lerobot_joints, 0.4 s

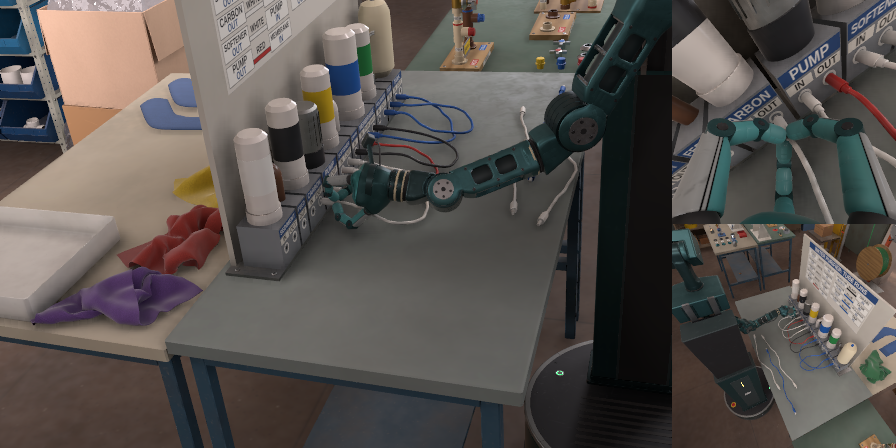R joints 65 23 51 41 32 111, 229 -606 45, -24 -86 -44, -42 50 -76, 5, tips 0 -7 133, 10 6 136, -12 7 137. Torso joints 702. Base. Camera 1592 -19 850, -79 -34 -50, -33 94 -12
{"j1.pos": 64.7, "j2.pos": 23.4, "j3.pos": 51.1, "j4.pos": 41.5, "j5.pos": 31.5, "j6.pos": 110.8, "grip.pos": 4, "thumb_x.pos": 0.0, "thumb_y.pos": -6.9, "thumb_z.pos": 132.8, "index_x.pos": 10.1, "index_y.pos": 5.8, "index_z.pos": 136.3, "middle_x.pos": -12.4, "middle_y.pos": 7.1, "middle_z.pos": 136.5, "t1.pos": 702.1, "forward.pos": 0.0, "left.pos": 0.0, "turn_left.pos": 0.0}

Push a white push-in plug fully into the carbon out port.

{"j1.pos": 65.0, "j2.pos": 24.7, "j3.pos": 48.7, "j4.pos": 40.1, "j5.pos": 32.2, "j6.pos": 112.3, "grip.pos": 0, "thumb_x.pos": 0.0, "thumb_y.pos": -8.0, "thumb_z.pos": 133.8, "index_x.pos": 3.1, "index_y.pos": 1.8, "index_z.pos": 131.3, "middle_x.pos": -4.3, "middle_y.pos": 3.1, "middle_z.pos": 131.5, "t1.pos": 702.2, "forward.pos": 0.1, "left.pos": 0.0, "turn_left.pos": 0.0}
